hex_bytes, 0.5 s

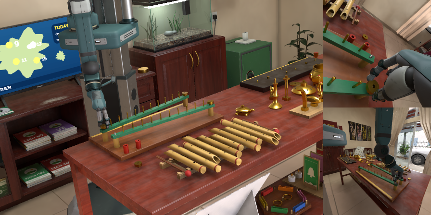R -297 679 1646, 0 100 0, 19 0 -98, 0, tips 1 37 125, 29 59 125, 6 44 70. Base. Camera 1551, -4 36 93, 100 10 0

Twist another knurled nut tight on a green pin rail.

800800800800800800FFF84D7E37E67B7822803800800800800800800
